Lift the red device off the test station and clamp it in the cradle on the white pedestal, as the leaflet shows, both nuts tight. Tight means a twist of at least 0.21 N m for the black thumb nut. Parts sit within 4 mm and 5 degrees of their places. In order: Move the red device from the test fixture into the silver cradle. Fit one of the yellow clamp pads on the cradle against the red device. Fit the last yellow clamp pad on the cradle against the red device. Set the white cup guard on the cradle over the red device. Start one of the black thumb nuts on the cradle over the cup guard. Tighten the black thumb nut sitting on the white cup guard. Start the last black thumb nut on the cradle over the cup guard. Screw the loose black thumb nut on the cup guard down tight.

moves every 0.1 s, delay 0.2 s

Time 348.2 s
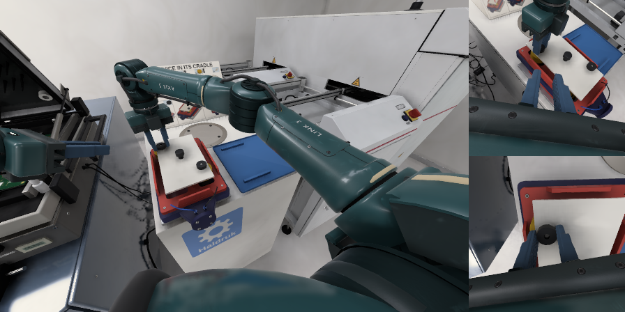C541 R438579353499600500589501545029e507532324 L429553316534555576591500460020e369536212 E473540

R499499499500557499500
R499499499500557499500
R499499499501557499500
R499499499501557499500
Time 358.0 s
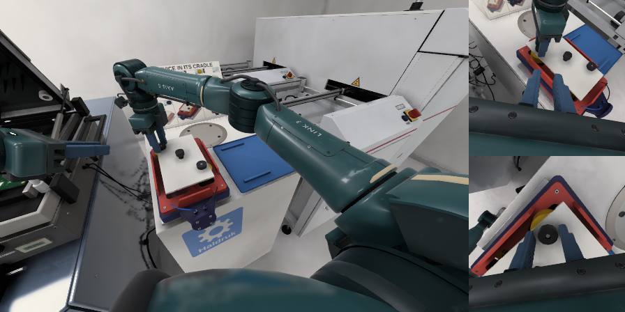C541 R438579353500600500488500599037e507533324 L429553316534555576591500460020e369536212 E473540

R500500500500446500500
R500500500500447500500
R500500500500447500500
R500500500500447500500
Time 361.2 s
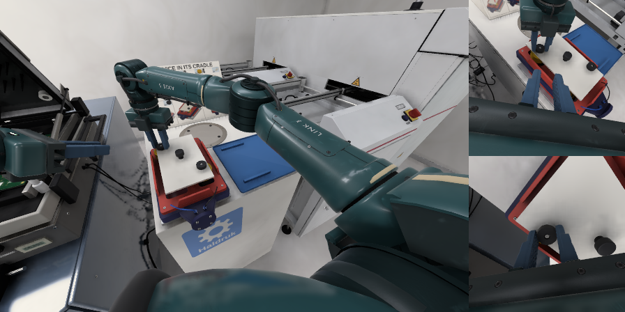C541 R438579353500600500596500473028e507532324 L429553316534555576591500460020e369536212 E473540

R499499500500532500500
R500499501500526500500
R500499500500516500500
hold
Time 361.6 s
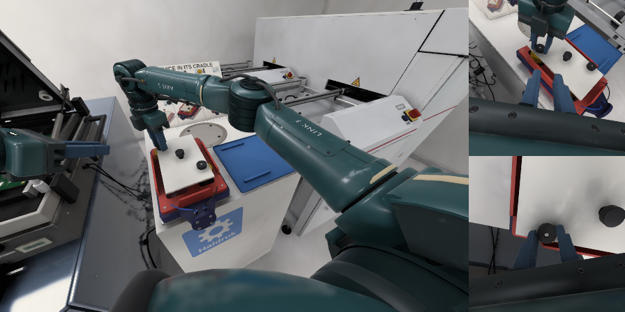C541 R438579353500600500575500434029e507532323 L429553316534555576591500460020e369536212 E473540

hold
hold
R500499500500515500500
R500499500500528500500
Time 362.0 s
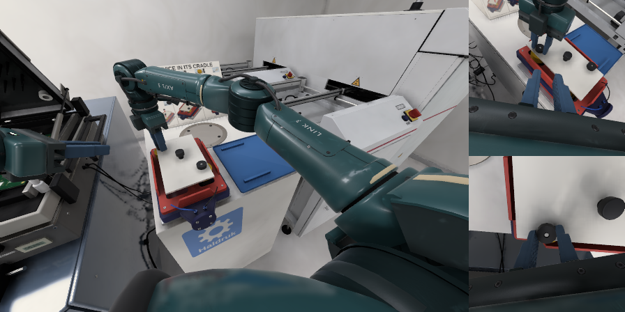C541 R438579352500600500572500430028e507532323 L429553316534555576591500460020e369536212 E473540

R500499500500535500500
R501499500500533500500
R501500500500521500500
hold
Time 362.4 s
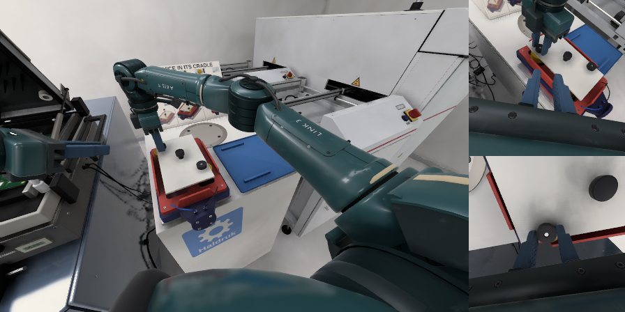C541 R438579353499600500537500407029e507532324 L429553316534555576591500460020e369536212 E473540

R500500499500502499500
hold
hold
R500500499500513500500
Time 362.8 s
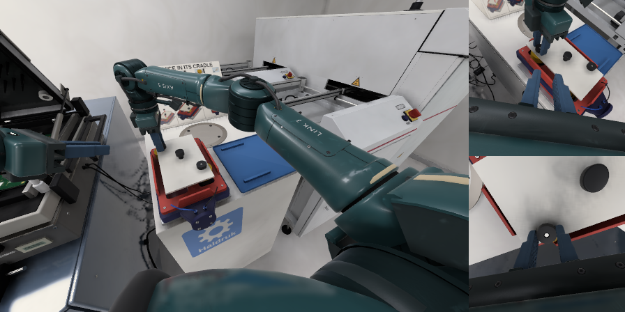C541 R438579353500600500530500405028e507532323 L429553316534555576591500460020e369536212 E473540

R500500499500525500500
R501500500500532500500
R501500499500531500500
R501500499499521500500
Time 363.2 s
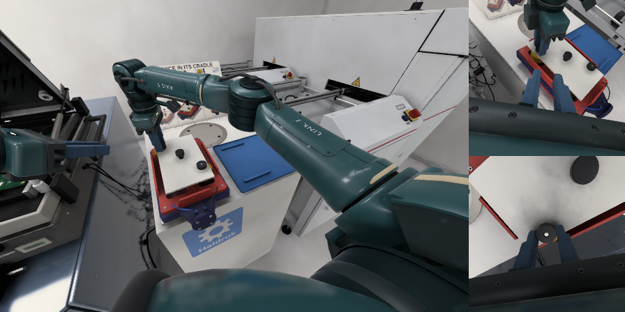C541 R438579353500600501504501400029e507531323 L429553316534555576591500460020e369536212 E473540

R500500499
hold
R500500499500501500500
hold
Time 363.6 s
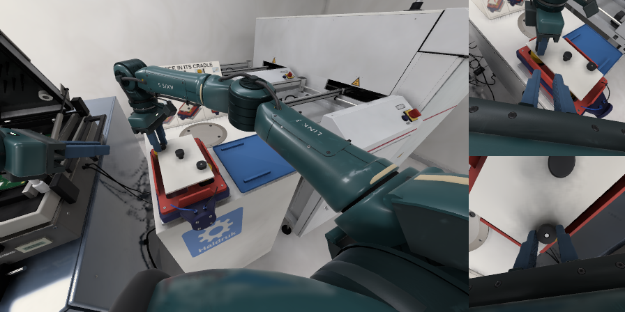C541 R438579353500600500486500401029e507531323 L429553316534555576591500460020e369536212 E473540

hold
R500500499500481500510
R500500499500462500508
R500500500500453500500
R500500501500453500500
R500500500500453500500
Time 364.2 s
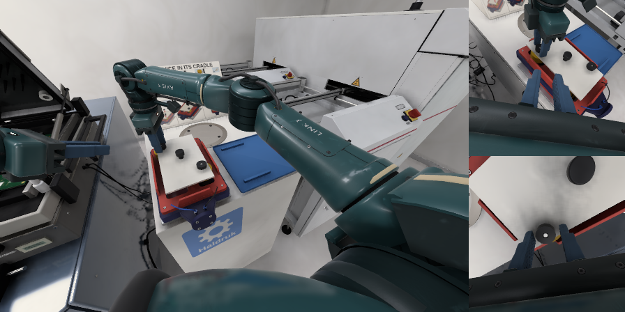C541 R438579352500600500530500405037e507532324 L429553316534555576591500460020e369536212 E473540

R500500500499452500500
R500500500499452500500
R500500500500452500500
R500500500500452500500
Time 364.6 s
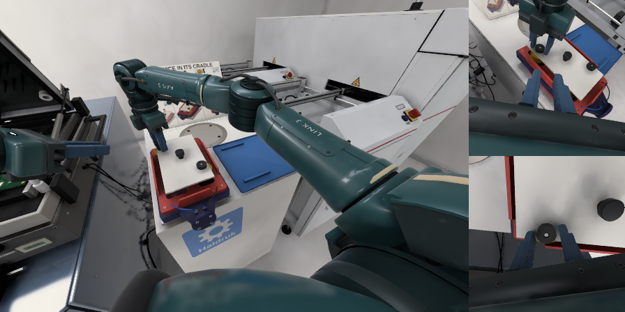C541 R438579353500600500584500446037e507532323 L429553316534555576591500460020e369536212 E473540

R500500500500452500500
R500500500500452500500
R500500500500456501500
R500500501500472500500
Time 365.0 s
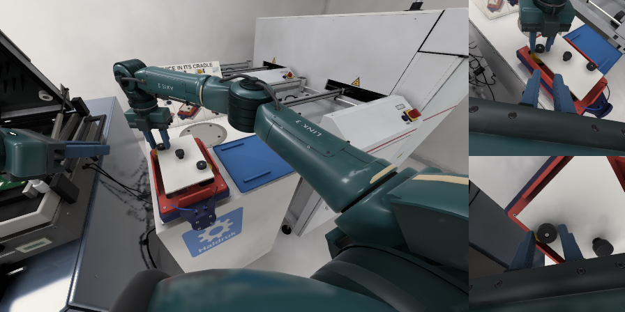C541 R438579352500600500599500513037e507532324 L429553316534555576591500460020e369536212 E473540

R500500501500489500500
hold
hold
R500499500500508500464
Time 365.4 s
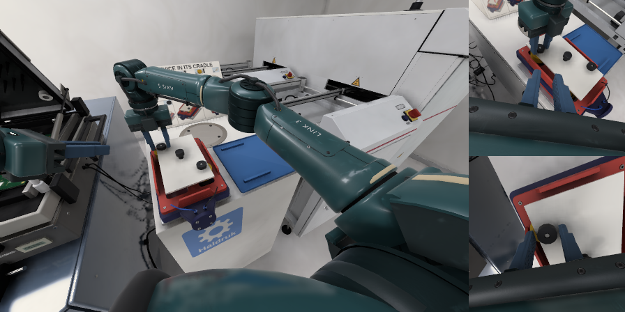C541 R438579353500600500593500537037e507532324 L429553316534555576591500460020e369536212 E473540

R500499500500517500500
R499500500500529500500
R499500499500537500500
R499500499500539500500
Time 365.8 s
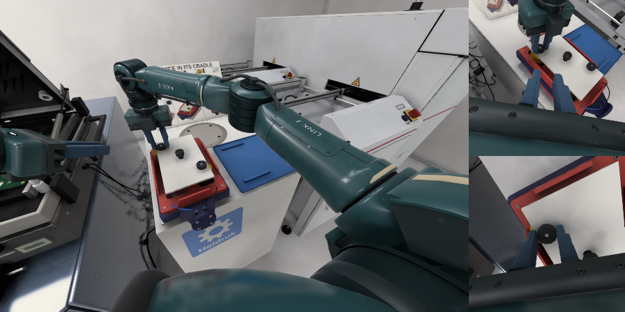C541 R438579353500600500599500516029e507532324 L429553316534555576591500460020e369536212 E473540

R499500499500537500500
R499500500500532500500
R499500500500525500500
R499500500500516500500
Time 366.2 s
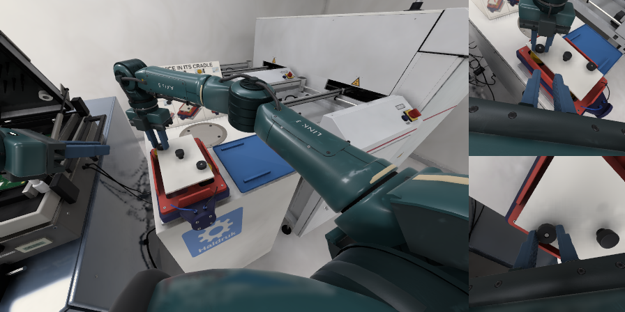C541 R438579352500600500595500470029e507532324 L429553316534555576591500460020e369536212 E473540

R500500500500508500500
hold
hold
R500500500500501500531
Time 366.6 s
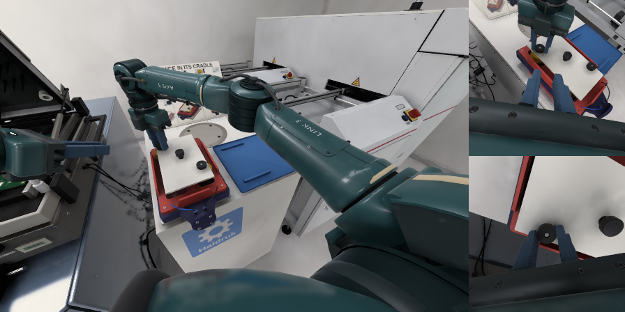C541 R438579352500600500589500454029e507532324 L429553316534555576591500460020e369536212 E473540

hold
hold
hold
hold
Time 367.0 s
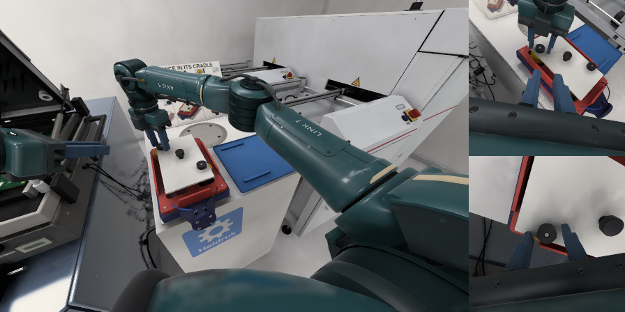C541 R438579353500600500588500453053e507532324 L429553316534555576591500460020e369536212 E473540

hold
R500498500
R500485500501500500500
R503471501502498500500
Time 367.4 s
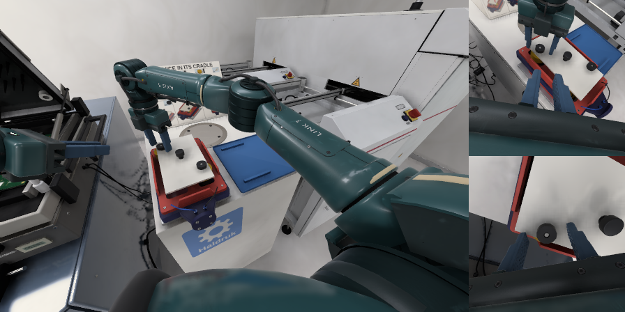C541 R438579353500600500588500453060e507532323 L429553316534555576591500460020e369536212 E473540

R516468504506489499500
R531475508510480498500e537488518
R541483511513475498500e550492522
R543489511515472498500e557492519
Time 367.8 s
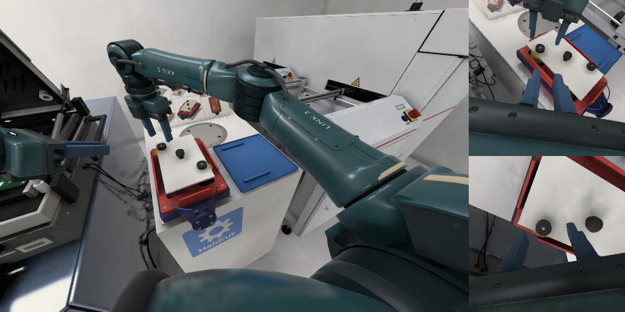C541 R444567354501600509594502467060e515526327 L429553317534555577591500460020e369536213 E473540

R544491511516471499500
R543492511516471500500
R542491511516471502500
R540491510517471503500
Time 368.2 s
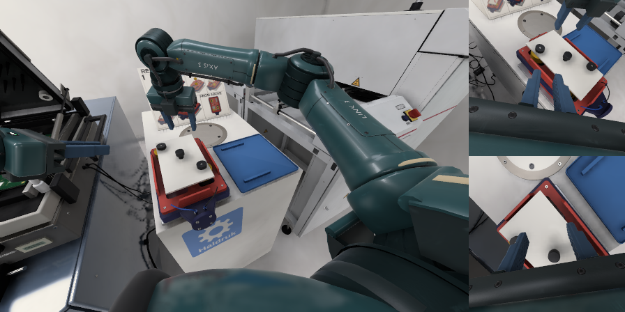C541 R463563359493595531600504508060e540523334 L429553316534555576591500459020e369536212 E473540

R539490509517472505500
R537490508516473507500
R535491507515474508500
R533492507514476508500
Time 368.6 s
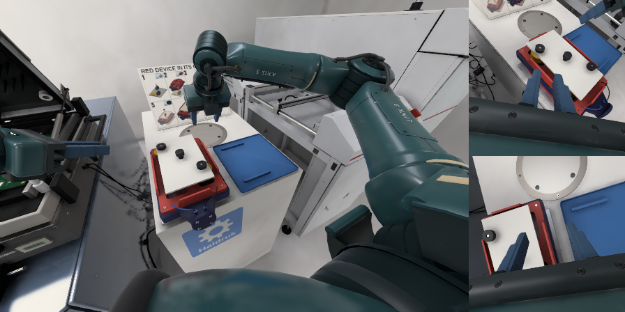C541 R477559363474585546590504544060e562525333 L429553316534555576591500459020e369536212 E473540

R526493505512481506500
R518495503508487504500
R508498502504493502500
hold
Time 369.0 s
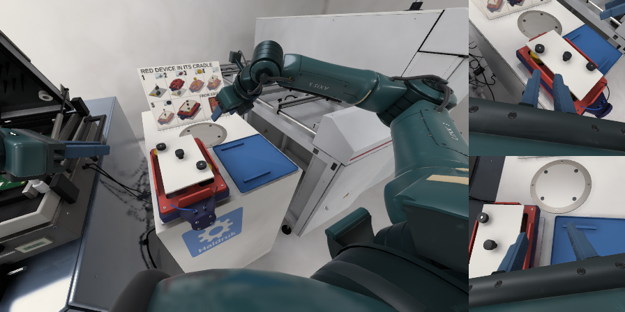C541 R490556365450571549570500572060e590533323 L429553316534555576591500459020e369536212 E473540

R500500500
hold
hold
hold
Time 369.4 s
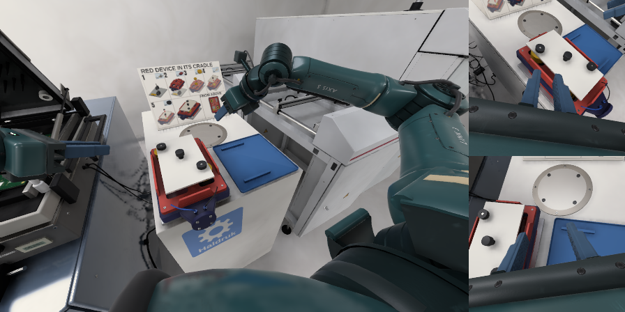C541 R491555366448570549568500573060e591534323 L429553316534555576591500460020e369536212 E473540

hold
hold
hold
hold
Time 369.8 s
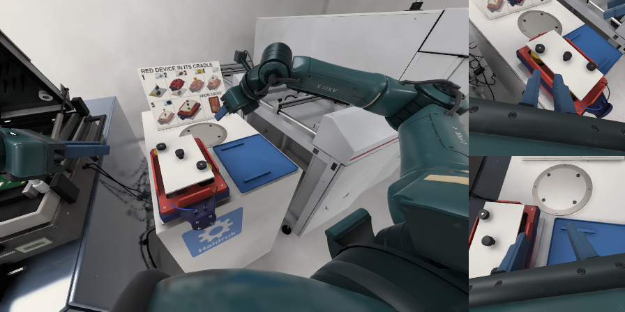C541 R491555366448570549568500573060e591534323 L429553316534555576591500460020e369536212 E473540

hold
hold
hold
hold
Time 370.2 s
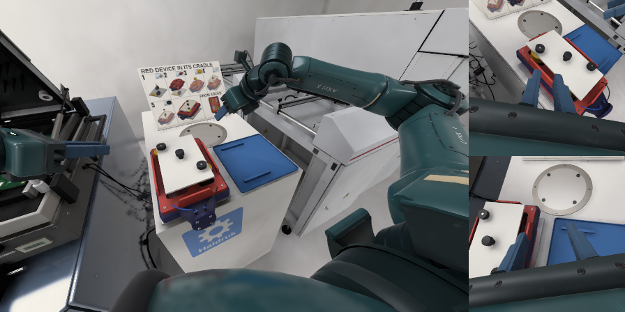C541 R491555366448570549568500573060e591534323 L429553316534555576591500460020e369536212 E473540

done
